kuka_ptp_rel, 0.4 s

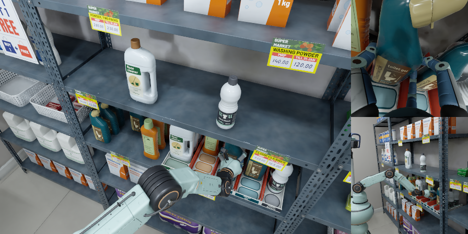R joints 30 59 74 -40 -39 119, 756 -339 114, 96 -10 -27, -11 -99 0, 73, tips 0 -77 146, 18 21 148, -18 23 148. Torso joints 313. Base. Camera -39 -378 1071, 66 30 -69, 41 -91 0

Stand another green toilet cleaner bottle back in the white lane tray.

PTP_REL {A1 0.00, A2 0.08, A3 -0.16, A4 -0.07, A5 0.07, A6 0.10}
GRIP(96.7)
SET_thumb({thumb_x 0.0, thumb_y -40.5, thumb_z -3.8})
SET_index({index_x 19.7, index_y 30.6, index_z 7.0})
SET_middle({middle_x -20.5, middle_y 30.7, middle_z 6.7})
